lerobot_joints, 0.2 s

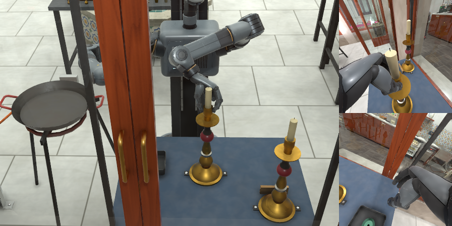R joints 71 76 -51 85 -94 65 -143, 654 -228 264, 3 25 -97, 100 -9 1, 40, tips 17 18 124, 26 75 125, 6 75 125, -13 41 67. L joints 125 38 -100 90 92 -103 164, 630 52 350, 47 -2 -88, -3 -100 0, 28, tips 17 -26 123, 26 -71 124, 6 -71 124, -13 -40 64. Torso joints 520. Base. Camera 1890 -47 1314, -79 -3 -61, -1 100 -3
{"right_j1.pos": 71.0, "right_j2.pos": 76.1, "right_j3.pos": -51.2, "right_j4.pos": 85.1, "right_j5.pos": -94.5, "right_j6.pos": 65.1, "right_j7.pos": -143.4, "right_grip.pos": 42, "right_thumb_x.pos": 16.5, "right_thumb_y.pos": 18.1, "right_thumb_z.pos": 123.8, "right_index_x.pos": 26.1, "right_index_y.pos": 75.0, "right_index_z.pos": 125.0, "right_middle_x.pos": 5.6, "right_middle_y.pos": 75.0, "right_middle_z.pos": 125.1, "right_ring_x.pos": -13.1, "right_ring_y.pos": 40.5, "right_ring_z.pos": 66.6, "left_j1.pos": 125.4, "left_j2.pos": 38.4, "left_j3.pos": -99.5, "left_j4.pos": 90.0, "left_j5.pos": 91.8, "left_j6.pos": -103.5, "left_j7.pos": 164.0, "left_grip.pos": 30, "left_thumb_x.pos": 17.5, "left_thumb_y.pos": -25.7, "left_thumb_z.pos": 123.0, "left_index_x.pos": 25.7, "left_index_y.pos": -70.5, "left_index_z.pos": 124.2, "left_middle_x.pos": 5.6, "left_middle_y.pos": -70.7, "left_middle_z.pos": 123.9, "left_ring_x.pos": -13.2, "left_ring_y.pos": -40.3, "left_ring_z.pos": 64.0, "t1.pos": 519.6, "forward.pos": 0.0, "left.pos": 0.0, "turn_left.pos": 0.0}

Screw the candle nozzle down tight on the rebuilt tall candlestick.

{"right_j1.pos": 71.1, "right_j2.pos": 76.0, "right_j3.pos": -51.2, "right_j4.pos": 85.1, "right_j5.pos": -94.6, "right_j6.pos": 65.2, "right_j7.pos": -143.3, "right_grip.pos": 42, "right_thumb_x.pos": 16.8, "right_thumb_y.pos": 17.5, "right_thumb_z.pos": 123.8, "right_index_x.pos": 26.1, "right_index_y.pos": 75.5, "right_index_z.pos": 124.9, "right_middle_x.pos": 5.6, "right_middle_y.pos": 75.5, "right_middle_z.pos": 125.0, "right_ring_x.pos": -13.4, "right_ring_y.pos": 40.7, "right_ring_z.pos": 66.0, "left_j1.pos": 125.0, "left_j2.pos": 45.1, "left_j3.pos": -98.9, "left_j4.pos": 98.1, "left_j5.pos": 86.6, "left_j6.pos": -96.6, "left_j7.pos": 156.4, "left_grip.pos": 14, "left_thumb_x.pos": 20.5, "left_thumb_y.pos": -58.7, "left_thumb_z.pos": 110.0, "left_index_x.pos": 24.7, "left_index_y.pos": -52.5, "left_index_z.pos": 119.2, "left_middle_x.pos": 5.6, "left_middle_y.pos": -52.7, "left_middle_z.pos": 117.9, "left_ring_x.pos": -13.2, "left_ring_y.pos": -40.3, "left_ring_z.pos": 61.1, "t1.pos": 519.4, "forward.pos": 0.0, "left.pos": 0.0, "turn_left.pos": 0.0}
